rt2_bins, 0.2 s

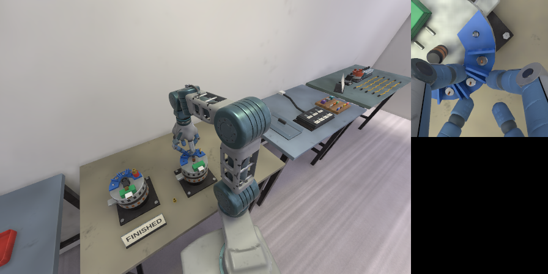R 519 86 162, 0 0 -100, 97 26 0, 52, tips 0 -34 159, 23 0 157, 0 37 157, -24 0 158. Base. Camera 20 140 692, 70 -21 -68, -28 -96 0

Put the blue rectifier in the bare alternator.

0 128 128 126 128 128 128 197 128 128 128 128 128 128 128 128 128 128 128 128 128 128 128
